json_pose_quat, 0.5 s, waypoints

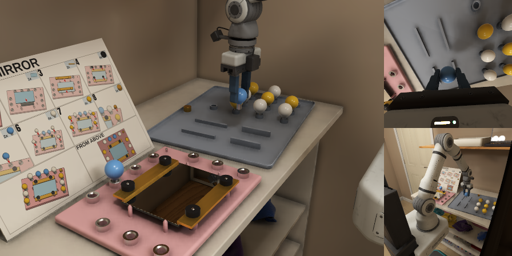R 535 -53 112, 0 -1 -100, -11 -99 1, 38. Base. Camera 59 841 475, 52 -74 -41, -82 -58 0
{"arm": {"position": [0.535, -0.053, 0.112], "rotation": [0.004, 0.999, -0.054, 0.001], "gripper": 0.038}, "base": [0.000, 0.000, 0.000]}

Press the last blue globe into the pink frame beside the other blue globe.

{"arm": {"position": [0.577, 0.148, 0.112], "rotation": [0.001, 0.999, -0.054, 0.001], "gripper": 0.000}}
